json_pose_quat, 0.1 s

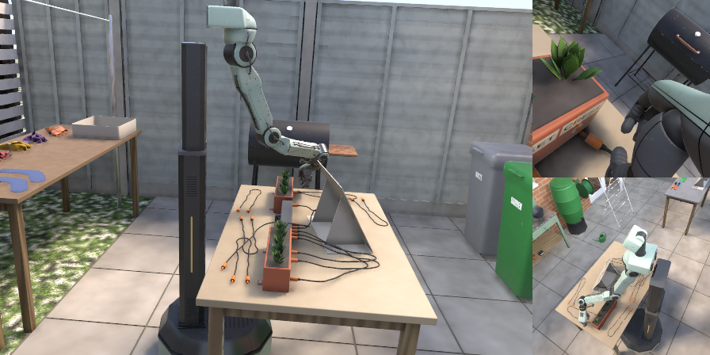R 473 311 39, -8 -2 -100, -16 99 0, 12, tips 22 34 129, 23 78 131, 8 52 90, -13 48 80. Base. Camera -34 -1981 803, 12 95 -30, 99 -11 5
{"arm": {"position": [0.473, 0.311, 0.039], "rotation": [0.042, 0.081, -0.996, 0.004], "gripper": 0.012, "thumb": [0.022, 0.034, 0.129], "index": [0.023, 0.078, 0.131], "middle": [0.008, 0.052, 0.090], "ring": [-0.013, 0.048, 0.080]}, "base": [0.000, 0.000, 0.000]}

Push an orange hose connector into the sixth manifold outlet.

{"arm": {"position": [0.468, 0.310, 0.033], "middle": [0.008, 0.052, 0.089]}}
